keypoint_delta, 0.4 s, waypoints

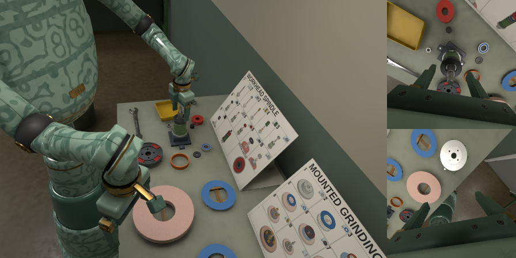R -109 532 297, 0 100 0, -39 0 -92, 110. L -16 661 836, -1 100 1, 59 1 -81, 72. Base. Camera 811, 4 67 75, 100 -6 0

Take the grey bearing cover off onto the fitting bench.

R500500499500500501500501501 L499527502502499499502501499 B500500500
